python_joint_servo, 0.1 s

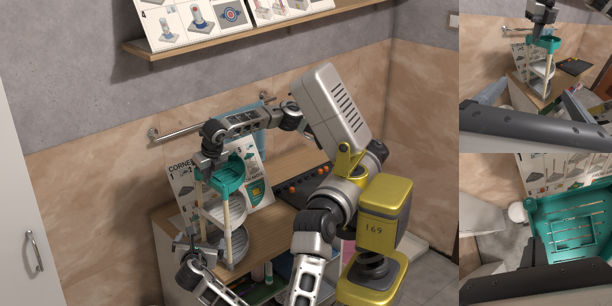R joints 114 -10 -95 60 -83 94 89, 495 85 334, 29 -11 -95, -35 -94 0, 2. L joints -19 50 44 116 -55 76 -64, 356 320 293, 48 -84 -24, -88 -45 -17, 110. Torso joints 410. Base. Camera -363 1192 1171, 50 -73 -47, -84 -54 -6
right.servo_j([1.998, -0.167, -1.663, 1.043, -1.447, 1.642, 1.546])
right.gripper.move(0.002)
left.servo_j([-0.339, 0.878, 0.765, 2.025, -0.964, 1.326, -1.115])
left.gripper.move(0.110)
torso.move(0.410)
base.move(0.000, 0.000, 0.000)

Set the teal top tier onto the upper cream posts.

right.servo_j([1.991, -0.164, -1.669, 1.056, -1.451, 1.635, 1.554])
right.gripper.move(0.000)
left.servo_j([-0.339, 0.879, 0.763, 2.024, -0.964, 1.325, -1.115])
